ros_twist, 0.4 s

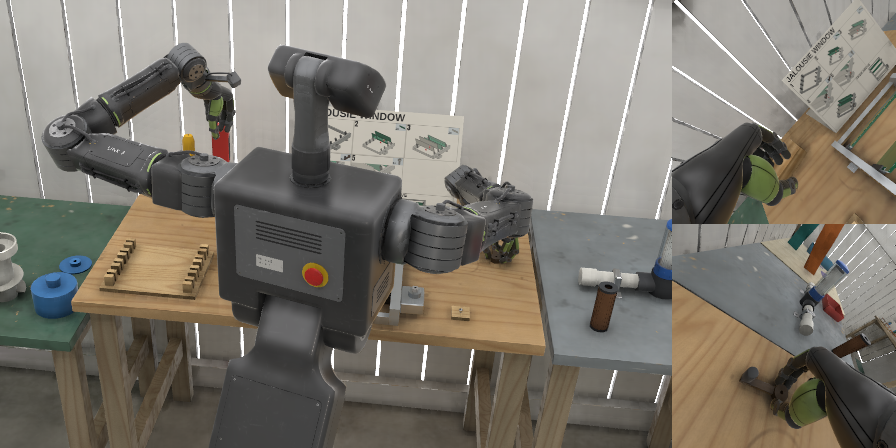R 609 -246 15, 0 0 -100, 15 -99 0, 18, tips 15 29 124, 24 62 125, 7 63 126, -10 40 59, -21 39 54. L 420 395 301, 0 0 -100, -100 0 0, 26, tips 15 -26 125, 21 -67 125, 4 -67 125, -13 -68 122, -28 -70 109. Base. Camera -1128 -482 1134, 80 30 -52, 37 -93 3

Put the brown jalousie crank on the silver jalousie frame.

right_twist: {linear: {x: -0.016, y: 0.007, z: 0.040}, angular: {x: 0.01, y: -0.01, z: 0.18}}
right_gripper: {position: 0.003}
right_thumb: {thumb_x: 0.000, thumb_y: 0.000, thumb_z: 0.000}
right_index: {index_x: 0.000, index_y: 0.000, index_z: 0.000}
right_middle: {middle_x: 0.000, middle_y: 0.000, middle_z: 0.000}
right_ring: {ring_x: 0.000, ring_y: 0.001, ring_z: -0.003}
right_little: {little_x: 0.000, little_y: 0.000, little_z: -0.002}
left_twist: {linear: {x: 0.000, y: 0.000, z: 0.000}, angular: {x: 0.00, y: 0.00, z: 0.00}}
left_gripper: {position: 0.026}
left_thumb: {thumb_x: 0.000, thumb_y: 0.000, thumb_z: 0.000}
left_index: {index_x: 0.000, index_y: 0.000, index_z: 0.000}
left_middle: {middle_x: 0.000, middle_y: 0.000, middle_z: 0.000}
left_ring: {ring_x: 0.000, ring_y: 0.000, ring_z: 0.000}
left_little: {little_x: 0.000, little_y: 0.000, little_z: 0.000}
cmd_vel: {linear: {x: 0.000, y: 0.000}, angular: {z: 0.000}}
